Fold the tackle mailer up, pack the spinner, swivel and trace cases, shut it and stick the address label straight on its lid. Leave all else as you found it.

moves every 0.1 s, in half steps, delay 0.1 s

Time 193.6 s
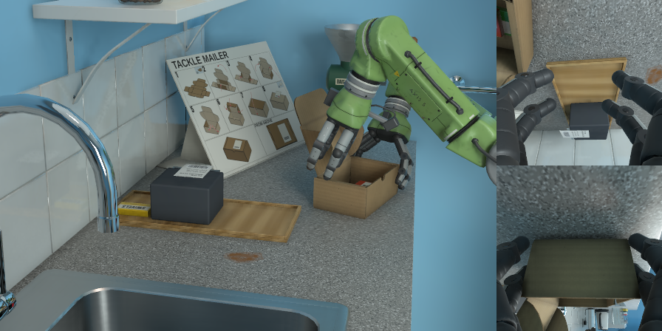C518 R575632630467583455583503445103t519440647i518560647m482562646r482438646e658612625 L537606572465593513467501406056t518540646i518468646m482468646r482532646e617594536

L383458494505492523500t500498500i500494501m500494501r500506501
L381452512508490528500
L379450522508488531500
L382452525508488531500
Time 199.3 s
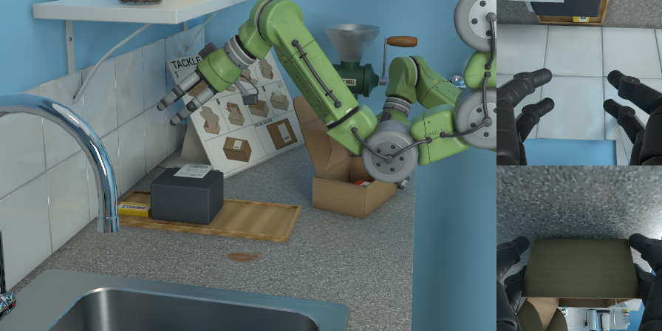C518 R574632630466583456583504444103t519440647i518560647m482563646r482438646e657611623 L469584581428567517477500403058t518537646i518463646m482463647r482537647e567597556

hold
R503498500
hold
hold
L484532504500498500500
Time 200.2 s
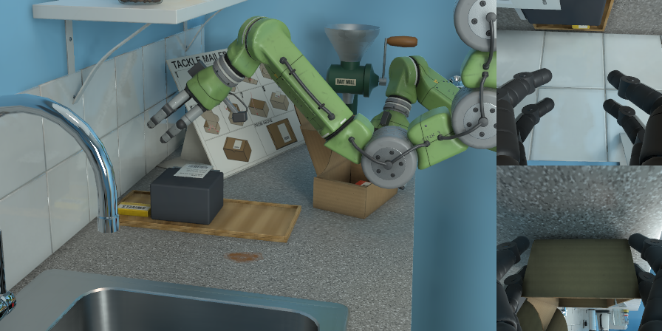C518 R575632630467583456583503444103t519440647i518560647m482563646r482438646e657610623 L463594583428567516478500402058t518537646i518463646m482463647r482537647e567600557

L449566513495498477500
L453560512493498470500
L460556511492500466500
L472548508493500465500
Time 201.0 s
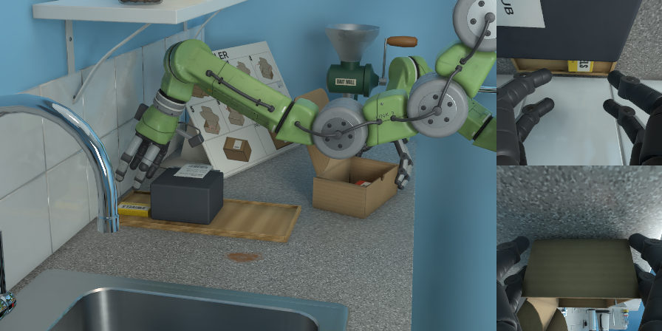C518 R574632630467583456583503444103t519440647i518560647m482562646r482438646e657610622 L448619586460591508480500402058t518537646i518463646m482463647r482537647e544586562

hold
L504498499
hold
hold
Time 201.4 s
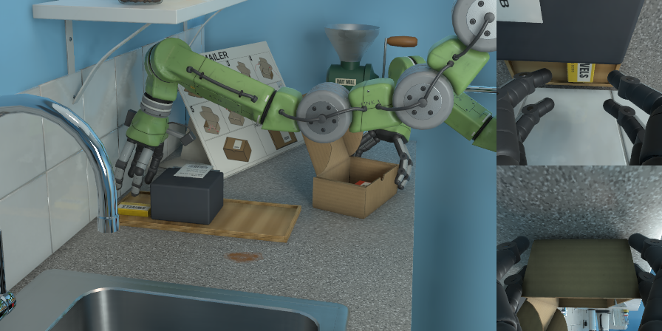C518 R574632630467583456583503444103t519440647i518560647m482562646r482438646e657610622 L447622587470595506480500402058t518537646i518463646m482463647r482537647e539581564

hold
L504498501
L504496501
hold
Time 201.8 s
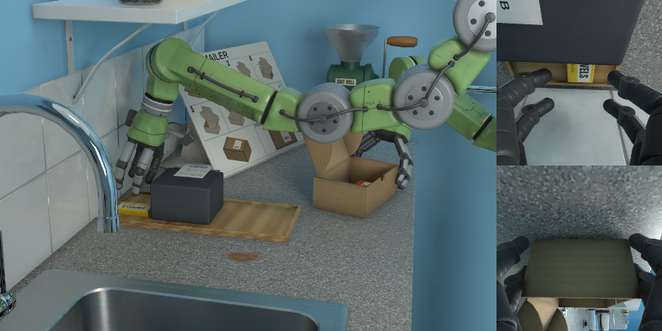C518 R574632630467583456583503444103t519440647i518560647m482563646r482438646e657610622 L447622587470595506480500402058t518537646i518463646m482463647r482537647e539581564

hold
hold
L499520501503500486500t500499500i500501500m500501500r500499500
L494540503505498470500
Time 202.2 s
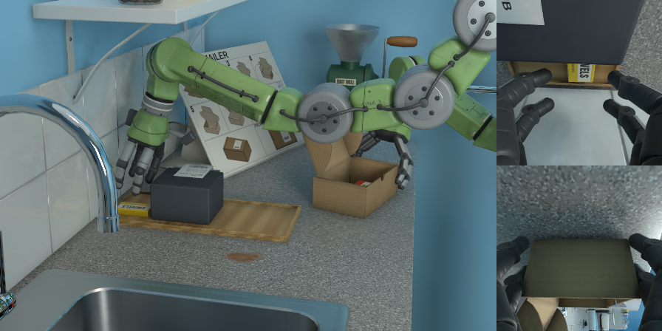C518 R574632630467583456583503444103t519440647i518560647m482562646r482438646e657610622 L448622587470595506480500402058t518537646i518463646m482463647r482537647e539581564

L494542500503498472500
L497534500499500482500
L501528501495500489500
L506520503493500493500
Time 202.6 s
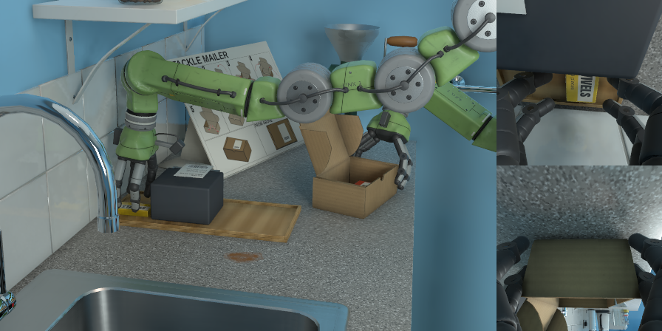C518 R574632630467583456583503444103t519440647i518560647m482563646r482438646e657610622 L446631587488599507481504402056t518536646i518464646m482464647r482536647e530572564

L507516502493500496500
L506512500494500497500
L504506499496500499500
Lt500497500i500503500m500503500r500497500
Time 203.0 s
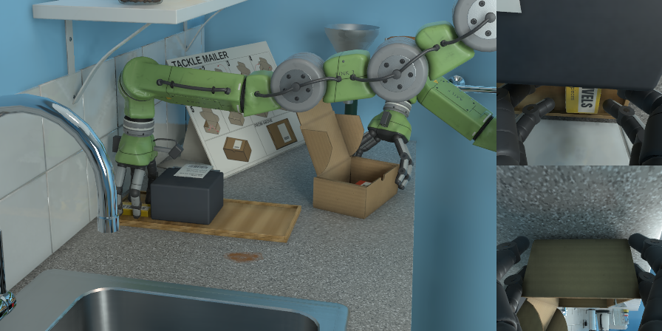C518 R575632630467583456583503444103t519440647i518560647m482563646r482438646e657610622 L447635587491600502481500402056t518536646i518464646m482464647r482536647e527568566

Lt500492500i500508500m500509500r500491500
Lt500488500i500512500m500512500r500488500
Lt500490500i500512500m500506500r500494500
Lt500495500i500505500m500505500r500494500
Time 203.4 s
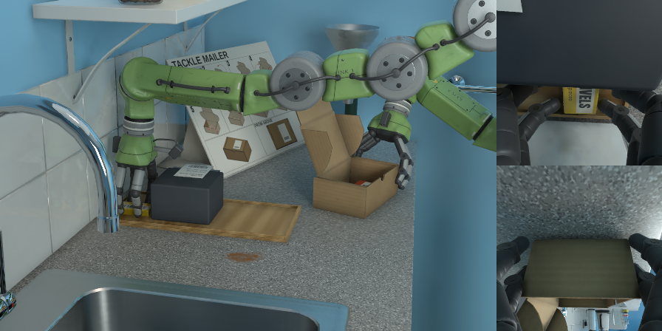C518 R575632630467583456583503444103t519440647i518560647m482563646r482438646e657610622 L447635587492600502481500402042t518527647i518469647m482472647r482528647e527567567

Lt501500500i500505500m500501500r500499500
Lt500496499i500506499m500507499r500494499
Lt500490497i500515496m500516495r500485495
Lt500484495i500523493m500524492r500477492
Lt500484494i500525492m500525491r500476491
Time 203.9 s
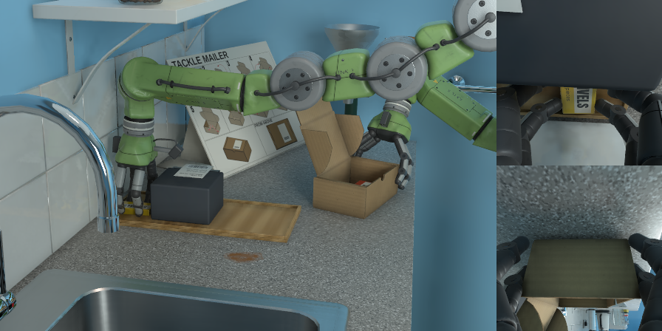C518 R574632630467583456583503444103t519440647i518560647m482563646r482438646e657610622 L447635587492600502481500402036t518524646i518472646m482474647r482525647e527567567

Li500524492
hold
Lt500485495
hold
L501496499
L500486500
L499474501500500503500
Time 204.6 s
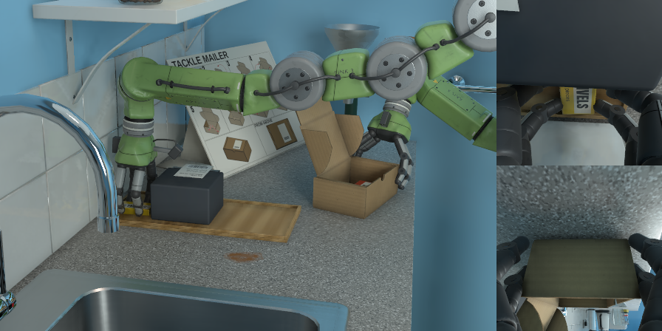C518 R574632630467583456583503444103t519440647i518560647m482563646r482438646e657610622 L447635587492600502481500402034t519523646i518473646m482474647r482524646e527567567

L497454500503500517500
L501440496507500533500e554582487
L510430496509500547500
L516426496511500554500
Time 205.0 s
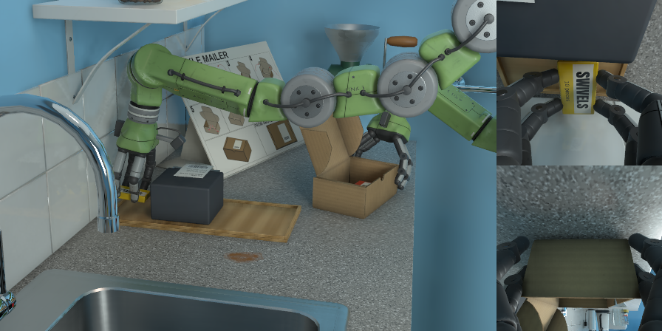C518 R574633630467583456583503444103t519440647i518560647m482562646r482438646e657611622 L445625587476597505481500402034t519523646i518473646m482474646r482524646e532574565

L526426495510500557500
L540432492510500557500
L561444488509500544500
L578458483505500528500
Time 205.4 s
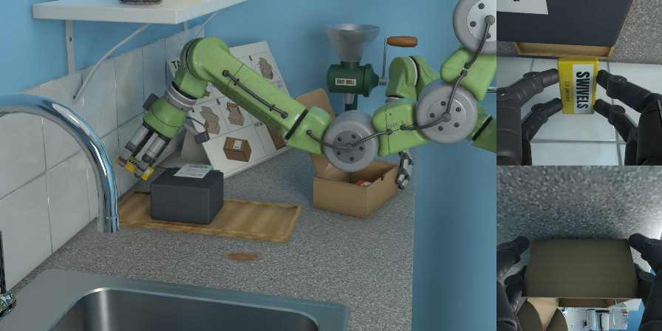C518 R574632630467583456583503444103t519440647i518560647m482563646r482438646e657611623 L452610585439579512481500402034t519523646i518473646m482474647r482524646e556597560

L594470479
L604480478
L604484478500500494500
L601486477497500486500
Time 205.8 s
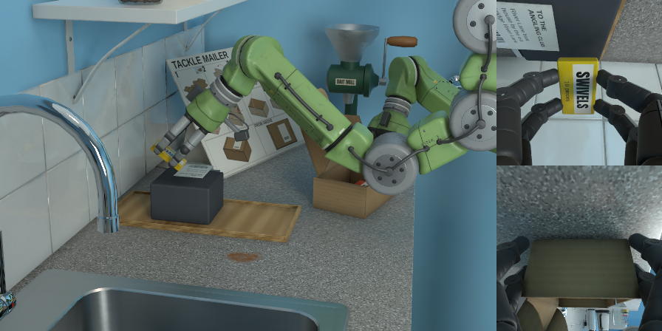C518 R574632630467583456583503444103t519440647i518560647m482563646r482438646e657611623 L471605581436575512481500402034t519523646i518473646m482474647r482524646e572603556

L598488477495500480500
L591490482495500477500
L560494490497500483500
L524496496
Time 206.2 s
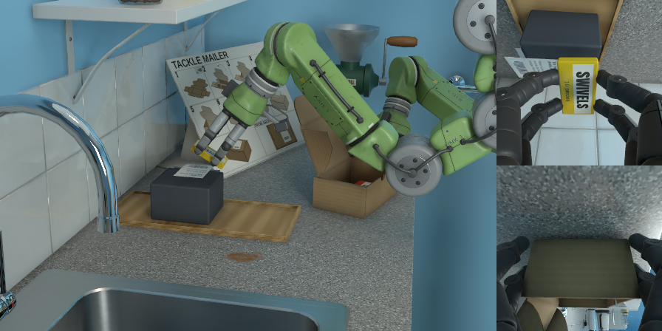C518 R575632630467583456583503444103t519440647i518560647m482563646r482438646e657611623 L488603577445583510481500402034t519523646i518473646m482474646r482524646e578602554

hold
hold
hold
hold
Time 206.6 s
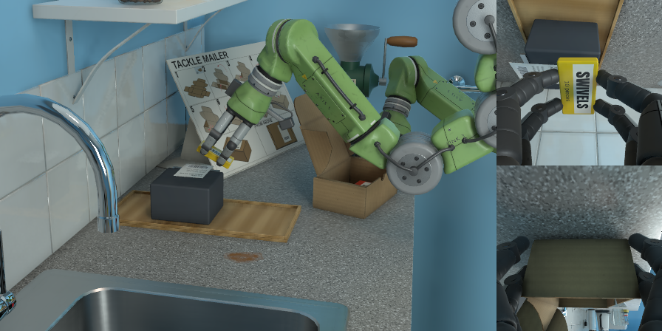C518 R574632630467583456583503444103t519440647i518560647m482563646r482438646e657611623 L489603577446584510481500402034t519523646i518473646m482474646r482524646e578601554

L504498501
R506498503 L506498506500502500500 B500500502
R507500507500502500500 L504498510 B499501504
R507500510 L503498517500502500500 B498501506
R508498511500504500500 L502498523500504500500 B498501507
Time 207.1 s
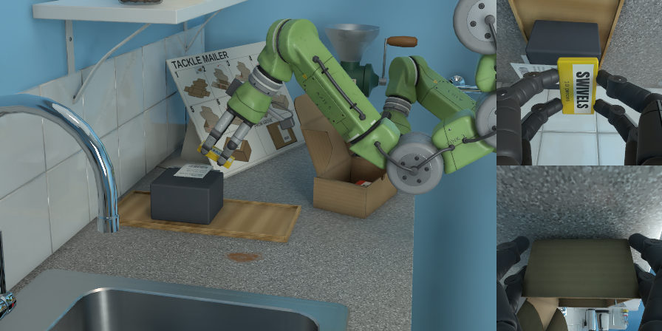C518 R575632630467583456583503444103t519440647i518560647m482563646r482438646e657611623 L489603577446584510481500402034t519523646i518473646m482474646r482524646e578601554

R511498514500504500500 L504498527 B498502509
R514498520500506500500 L507498533500506500500 B497502512
R514498523500506500500 L505498540500506500500 B496502514
R515498524501506501500 L505498543501506501500 B496502515
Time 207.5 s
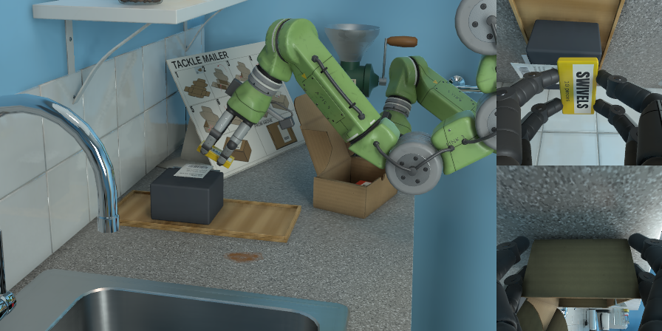C518 R575632630467583456583503444103t519440647i518560647m482563646r482438646e656611622 L489603577447584510480500402034t519523646i518473646m482474647r482524646e578601552

R519500529501506501500 L506498547501506501500 B496503516
R521500530500508500500 L506498552500508500500 B496504518
R521500533500508500500 L505498557500508500500 B495504520
R521498533500508500500 L505498559501510501500 B495504521
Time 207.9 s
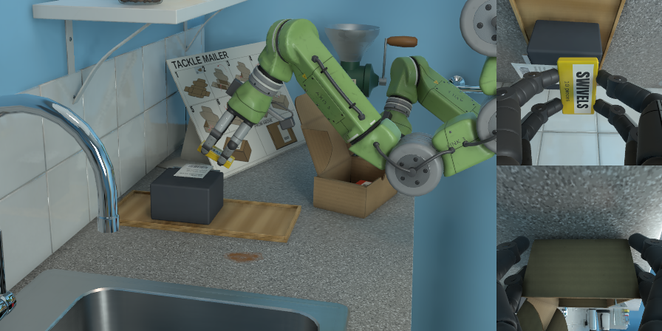C518 R575632630466583456583504444103t519440647i518560647m482563646r482438646e656611621 L489603578447584510481500402034t519523646i518473646m482474646r482524646e577600550

R522498534501508499500 L506498561501510501500 B494503522
R525498537501510499500 L509498564500510500500 B494504523
R525500540500510500500 L509498569500510500500i501524492m501525491r501478492 B494504524
R525500540500510500500 L509498569500510500500 B494504524
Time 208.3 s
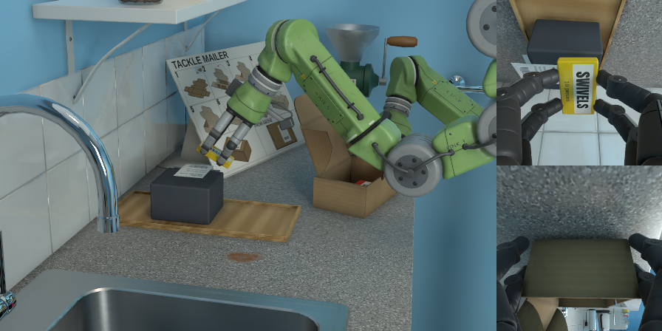C518 R575632630467583456583503444103t519440647i518560647m482562646r482438646e654611618 L489603578446584510480499402034t519523646i518473646m482474646r482524646e577599546

R525498540500510500500 L506498572503510500500 B494504525
R526498541500510500500 L507498574503512500500 B493504525
R526498541500510500500 L509498572500512500500 B493504525
R526500541500510500500 L509496572500512500500 B493504525
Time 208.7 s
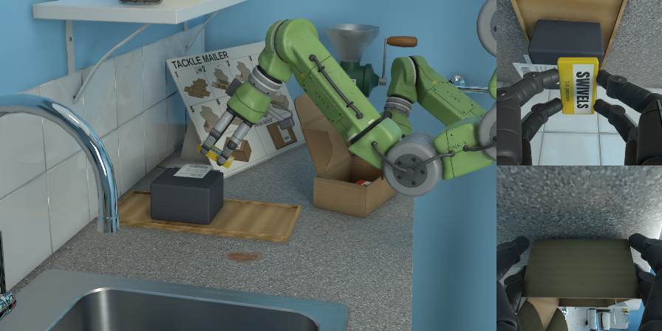C518 R575632631466583456583503444103t519440647i518560647m482563646r482438646e653611617 L489603578447584511480500402034t519523646i518473646m482474646r482524646e576599544

R526500541500510500500 L509496572501510501500 B494505526
R525500540501510499500 L507498571501510501500 B494505526
R523498539501510499500 L506500569500510500500 B494504525
R523498539500510500500 L507500568500510500500 B494504524
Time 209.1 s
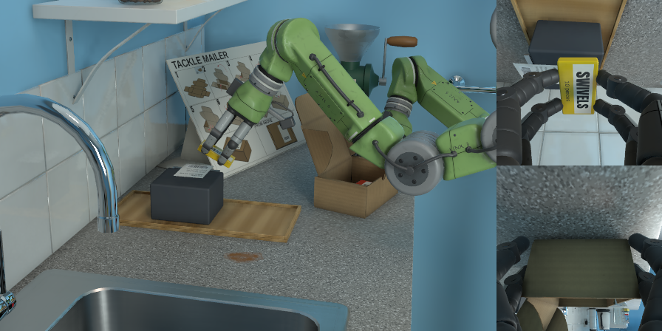C518 R575632631467583456583503444103t519440647i518560647m482562646r482438646e652611615 L489603578446584511480500402034t519523646i518473646m482474646r482524646e576597541

R523498539500510500500 L509498567501510501500 B494504523
R525498537500510500500 L508496565501510501500 B494504522
R522500534501508499500 L506496561501510499500 B494503521
R521500533500508500500 L506498555501508499500 B495503520
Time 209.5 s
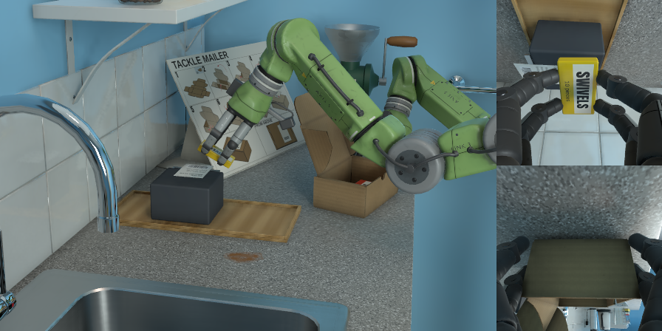C518 R575632631466583456582503443103t519440647i518560647m482562646r482438646e651610613 L489603578446584511480500402034t519523646i518473646m482474646r482524646e577595539

R518498530500508500500 L505498551501508501500 B496503519
R518498527500506500500 L505500548501508501500 B496503518
R515500524501506499500 L505498545500506500500 B496503516
R515500521500506500500 L505498540500506500500 B496503514
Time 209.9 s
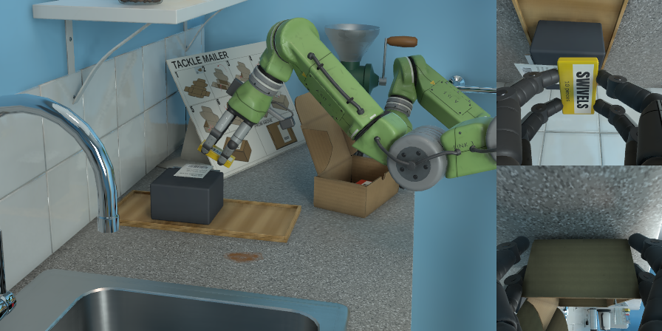C518 R575632631466583456582503444103t519440647i518560647m482562646r482438646e649610611 L489603579446584511480500402034t519523646i518473646m482474646r482524646e577594537

R512498519501506501500 L505498534500506500500i501524492m501525491r501478492 B497502512
R511498517 L504498527501504501500i501524492m501525491r501478492 B497502511
R510498513500502500500 L502498523501504501500i501524492m501525491r501478492 B498502509
R507498510500502500500 L504498518i501524492m501525491r501478492 B498501507
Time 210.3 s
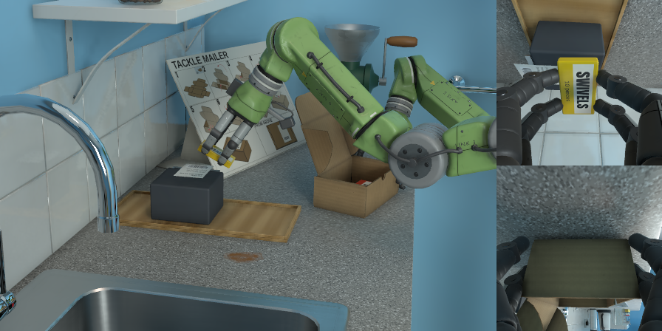C518 R575632631466583456582504444103t519440647i518560647m482562646r482438646e649609610 L489603578447584511480500402034t519523646i518473646m482474646r482524646e577592536

R506500506 L503498511500502500500i501524492m501525491r501478492 B499500505
R504500504501502499500 L503498506i501524492m501525491r501478492
Li501524492m501525491r501478492
Lt499485495i501524492m501525491r501478492
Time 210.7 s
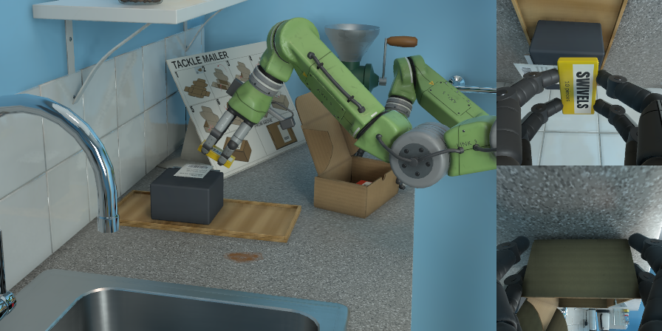C518 R575632631467583456583503444103t519440647i518560647m482563646r482438646e648609609 L489603578446584511480500402034t519523646i518473646m482474646r482524646e578592536

Li501524492m501525491r501478492
Li501523492m501525491r501478493
Lt500485495i501523492m501525491r501478493
Li501523492m501525491r501478493
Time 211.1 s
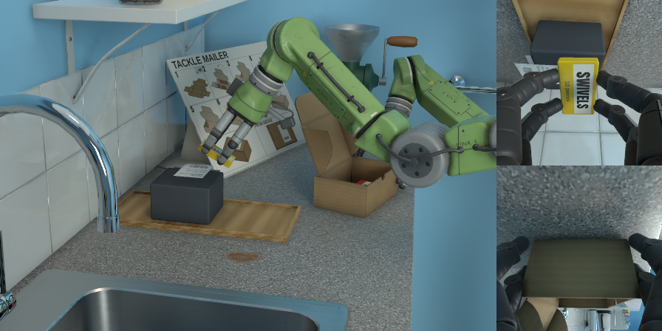C518 R575632631467584456582503443103t519440647i518560647m482563646r482438646e648609609 L489603579446584511480500402034t518524646i518473646m482474646r482525646e578592536

Li501523492m501525491r501478492
Li501523492m501524491r501478492
Li501523492m501524491r501478492
Li501523492m501524491r501478492
L506498497i501523492m501524491r501478492
L545500489500502497500i501523492m501524491r501478492
L596502482497506494500i501523492m501524491r501478492
L635510472496506493500i501523492m501524491r501478492
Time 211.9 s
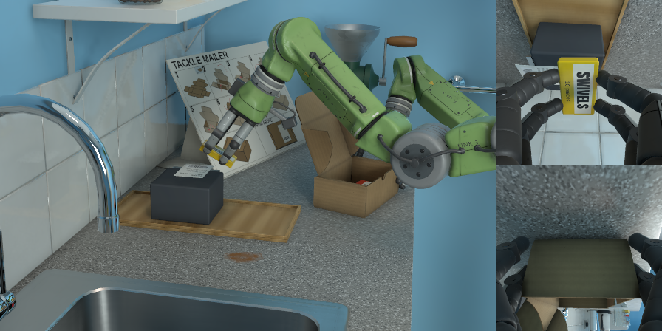C518 R575632631467584456582503444103t519440647i518560647m482563646r482438646e648609609 L495604577448584511479500402034t518524646i518473646m482474646r482525646e583595534

L648518468496504493500i501523492m501524491r501478492
L649524467499504493500i501523492m501524491r501478492
L645528468499504493500i501523492m501524491r501478492
L633528477496504493500i501523492m501524491r501478492
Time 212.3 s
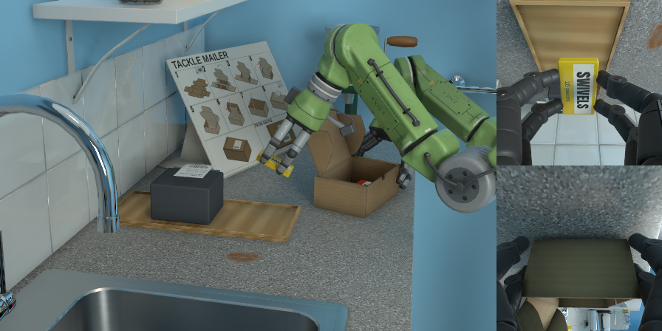C518 R576632631467583456582503443103t519440647i518560647m482562646r482438646e648609609 L521607572450586512476499403034t518524646i518473646m482474646r482525646e598601526

L623526489496504493500i501523492m501524491r501478492
L604518516497506491500i501523492m501524491r501478492
L588510545496506487500i501523492m501524491r501478492
L577504573495508486500i501523492m501524491r501478492
